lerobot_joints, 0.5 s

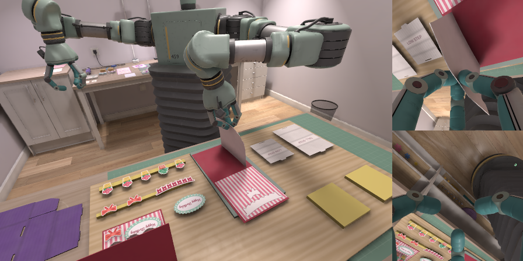R joints 105 59 -90 116 -119 122 46, 420 -299 248, 0 0 -100, -87 50 0, 44, tips 0 -30 133, 26 15 132, -25 15 132. L joints 88 46 -89 121 -132 137 -16, 361 253 150, -26 23 -94, 71 -62 -35, 0, tips 0 9 146, 6 -4 145, -6 -4 145. Torso joints 378. Base. Camera 882 365 459, -78 -34 -53, -36 93 -6
{"right_j1.pos": 105.3, "right_j2.pos": 59.3, "right_j3.pos": -89.7, "right_j4.pos": 116.2, "right_j5.pos": -119.1, "right_j6.pos": 121.9, "right_j7.pos": 45.7, "right_grip.pos": 31, "right_thumb_x.pos": 0.0, "right_thumb_y.pos": -29.9, "right_thumb_z.pos": 132.6, "right_index_x.pos": 26.1, "right_index_y.pos": 15.0, "right_index_z.pos": 132.3, "right_middle_x.pos": -25.4, "right_middle_y.pos": 15.0, "right_middle_z.pos": 132.3, "left_j1.pos": 87.8, "left_j2.pos": 46.1, "left_j3.pos": -88.8, "left_j4.pos": 120.6, "left_j5.pos": -132.0, "left_j6.pos": 136.8, "left_j7.pos": -16.5, "left_grip.pos": 0, "left_thumb_x.pos": 0.0, "left_thumb_y.pos": 9.2, "left_thumb_z.pos": 145.9, "left_index_x.pos": 6.2, "left_index_y.pos": -3.8, "left_index_z.pos": 145.4, "left_middle_x.pos": -6.2, "left_middle_y.pos": -3.8, "left_middle_z.pos": 145.2, "t1.pos": 377.8, "forward.pos": 0.0, "left.pos": 0.0, "turn_left.pos": 0.0}

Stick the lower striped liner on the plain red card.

{"right_j1.pos": 105.3, "right_j2.pos": 59.3, "right_j3.pos": -89.7, "right_j4.pos": 116.3, "right_j5.pos": -119.1, "right_j6.pos": 122.0, "right_j7.pos": 45.7, "right_grip.pos": 31, "right_thumb_x.pos": 0.0, "right_thumb_y.pos": -29.8, "right_thumb_z.pos": 132.2, "right_index_x.pos": 25.9, "right_index_y.pos": 15.0, "right_index_z.pos": 131.9, "right_middle_x.pos": -25.8, "right_middle_y.pos": 15.0, "right_middle_z.pos": 131.9, "left_j1.pos": 83.4, "left_j2.pos": 37.7, "left_j3.pos": -90.4, "left_j4.pos": 109.0, "left_j5.pos": -134.6, "left_j6.pos": 132.0, "left_j7.pos": -16.4, "left_grip.pos": 0, "left_thumb_x.pos": 0.0, "left_thumb_y.pos": 6.5, "left_thumb_z.pos": 144.1, "left_index_x.pos": 2.1, "left_index_y.pos": -1.6, "left_index_z.pos": 143.6, "left_middle_x.pos": -2.2, "left_middle_y.pos": -1.6, "left_middle_z.pos": 143.5, "t1.pos": 377.8, "forward.pos": 0.0, "left.pos": 0.1, "turn_left.pos": 0.0}
